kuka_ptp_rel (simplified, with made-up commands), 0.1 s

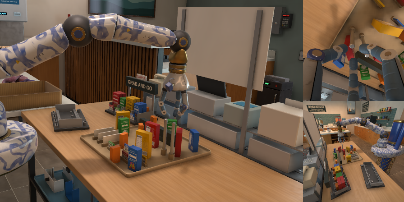R joints 28 54 10 46 -8 80 -116, 622 -256 172, 0 0 -100, -9 100 0, 26, tips 0 -21 147, 18 11 147, -18 11 147. Torso joints 537. Base. Camera -60 -1055 491, 57 78 -25, 81 -58 5

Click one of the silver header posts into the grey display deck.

PTP_REL {A1 0.11, A2 0.39, A3 -0.08, A4 0.63, A5 -0.01, A6 -1.01, A7 0.18}
GRIP(25.9)
